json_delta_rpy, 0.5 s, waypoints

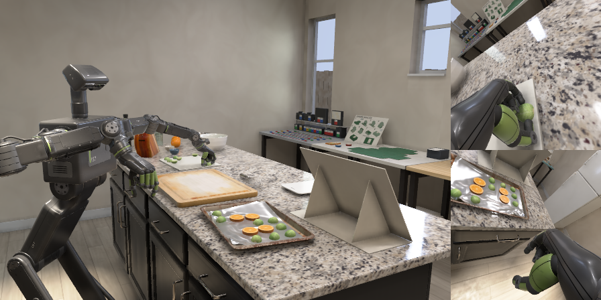R 428 -283 170, 0 0 -100, 100 0 0, 30, tips 15 15 125, 15 78 125, 7 44 74, -9 41 66, -21 39 60. L 313 839 6, 1 -1 -100, -50 -87 0, 18, tips 17 -23 107, 17 -70 108, 6 -43 74, -10 -40 66, -22 -39 60. Base. Camera 975 -1395 534, -24 95 -18, 97 24 0

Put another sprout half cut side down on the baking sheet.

{"right": {"position": {"x": 0.1, "y": 0.2, "z": 0.1}, "grip": 0.31, "thumb": {"thumb_x": 0.0, "thumb_y": 0.1, "thumb_z": 0.0}, "middle": {"middle_x": 0.0, "middle_y": 0.3, "middle_z": -0.6}, "ring": {"ring_x": 0.0, "ring_y": 0.1, "ring_z": -0.1}, "little": {"little_x": 0.5, "little_y": 0.1, "little_z": -0.7}}, "left": {"position": {"x": -0.7, "y": 0.0, "z": -1.4}, "rotation": {"roll": 0.0, "pitch": 0.2, "yaw": 0.0}, "grip": 0.18, "thumb": {"thumb_x": 0.0, "thumb_y": 0.1, "thumb_z": -0.8}, "index": {"index_x": 1.0, "index_y": 4.5, "index_z": -1.0}, "middle": {"middle_x": 0.0, "middle_y": 0.0, "middle_z": -2.5}, "ring": {"ring_x": 0.0, "ring_y": 0.0, "ring_z": -2.5}, "little": {"little_x": 1.0, "little_y": 0.0, "little_z": -2.0}}, "base": {"forward": -0.1, "left": 0.2, "turn_left": 0.0}}
